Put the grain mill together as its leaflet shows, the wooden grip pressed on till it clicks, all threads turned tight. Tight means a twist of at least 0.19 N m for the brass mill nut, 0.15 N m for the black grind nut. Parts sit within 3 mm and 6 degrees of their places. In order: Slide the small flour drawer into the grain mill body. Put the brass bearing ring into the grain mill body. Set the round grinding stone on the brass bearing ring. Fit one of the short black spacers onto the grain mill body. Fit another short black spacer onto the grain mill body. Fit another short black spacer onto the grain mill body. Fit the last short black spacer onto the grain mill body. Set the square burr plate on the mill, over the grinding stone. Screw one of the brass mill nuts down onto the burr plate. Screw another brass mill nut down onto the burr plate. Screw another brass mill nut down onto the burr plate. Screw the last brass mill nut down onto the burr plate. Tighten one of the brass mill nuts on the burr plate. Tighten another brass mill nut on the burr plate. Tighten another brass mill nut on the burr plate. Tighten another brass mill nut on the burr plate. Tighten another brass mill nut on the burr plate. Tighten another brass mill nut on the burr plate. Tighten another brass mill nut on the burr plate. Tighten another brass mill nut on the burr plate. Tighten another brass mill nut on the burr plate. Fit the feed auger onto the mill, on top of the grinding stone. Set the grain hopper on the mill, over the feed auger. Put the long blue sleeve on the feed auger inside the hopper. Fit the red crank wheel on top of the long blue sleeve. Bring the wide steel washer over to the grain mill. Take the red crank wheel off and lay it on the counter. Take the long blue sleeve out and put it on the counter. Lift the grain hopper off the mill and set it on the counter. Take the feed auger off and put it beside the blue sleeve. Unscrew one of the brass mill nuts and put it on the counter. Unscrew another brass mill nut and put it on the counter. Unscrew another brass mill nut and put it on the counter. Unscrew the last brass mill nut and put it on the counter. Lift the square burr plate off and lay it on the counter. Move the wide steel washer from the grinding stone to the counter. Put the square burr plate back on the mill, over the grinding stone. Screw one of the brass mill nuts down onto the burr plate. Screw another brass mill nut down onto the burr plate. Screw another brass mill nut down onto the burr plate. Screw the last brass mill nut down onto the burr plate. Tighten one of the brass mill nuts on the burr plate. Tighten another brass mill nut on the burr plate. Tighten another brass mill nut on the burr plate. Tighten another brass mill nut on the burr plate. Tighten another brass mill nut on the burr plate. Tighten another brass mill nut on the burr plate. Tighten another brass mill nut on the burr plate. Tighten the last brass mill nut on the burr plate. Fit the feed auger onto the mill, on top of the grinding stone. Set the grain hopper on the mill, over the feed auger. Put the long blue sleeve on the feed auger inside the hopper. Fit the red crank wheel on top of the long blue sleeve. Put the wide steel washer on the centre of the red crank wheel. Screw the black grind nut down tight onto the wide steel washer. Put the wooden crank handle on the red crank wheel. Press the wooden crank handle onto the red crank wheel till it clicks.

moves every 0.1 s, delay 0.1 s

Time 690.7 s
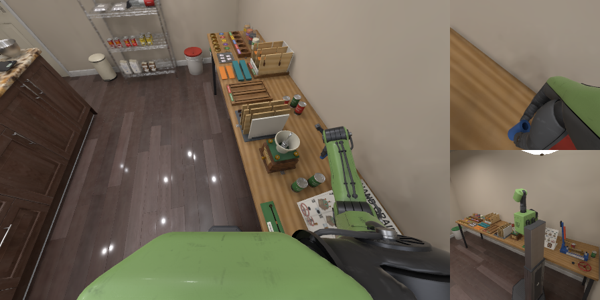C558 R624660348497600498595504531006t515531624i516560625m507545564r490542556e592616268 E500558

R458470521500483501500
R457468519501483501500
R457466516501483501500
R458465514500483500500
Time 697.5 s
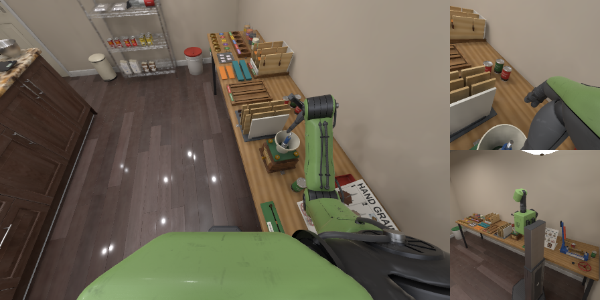C558 R581622360487598516577500564096t515489623i523605624m506606626r490541566e577619278 E500558

R474516479498488498500
R473529477498487499500
R473534474498487499500
R473533473499487500500
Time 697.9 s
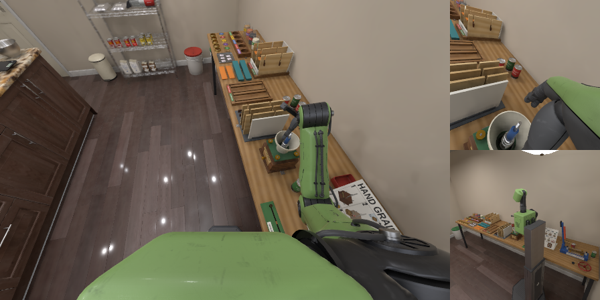C558 R570628351487599511565500576096t515489623i523605624m506606626r490541566e571627267 E500558

R473531470499488500500
R473530468499488500500
R473527465499488500500
R473524463499489501500
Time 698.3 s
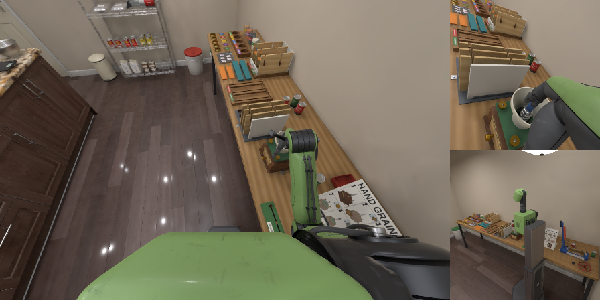C558 R561639339486599508552501585096t515489623i523605624m506606626r490541566e566632253 E500558

R474521461500489501500
R476519460500490501500
R477515458501490501500
R478512457501491501500
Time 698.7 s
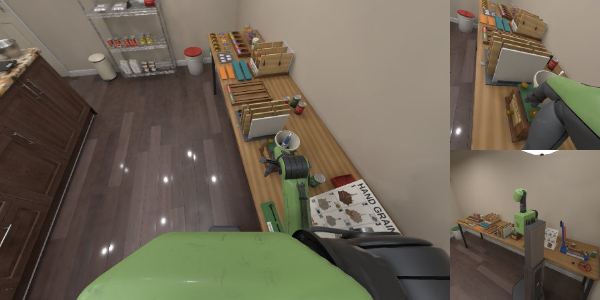C558 R551648323484599505538501593096t515489623i523605624m506606626r490541566e559635232 E500558

R480508459501493501500
R484504465501494501500
R490502479
hold
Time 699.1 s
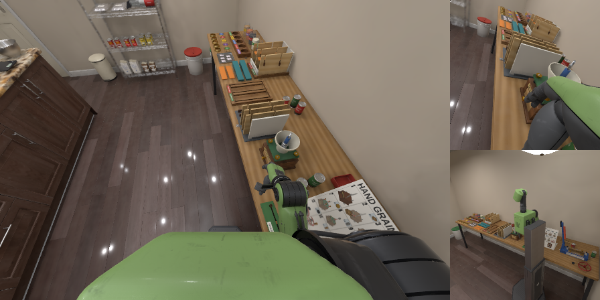C558 R543652306483598505527500596096t515489623i523605624m506606626r490541566e552631212 E500558

hold
hold
hold
hold
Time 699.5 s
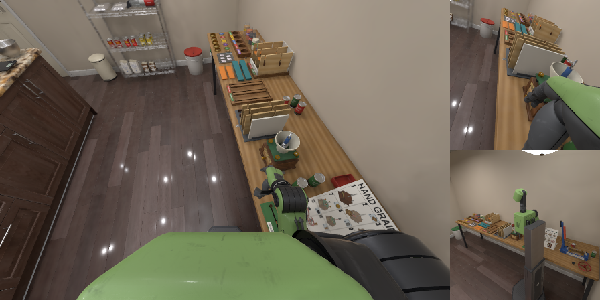C558 R542652304482598505526500597096t515489623i523605624m506606626r490541566e551631209 E500558

B500500498
B501500492
B502500483
B503500474
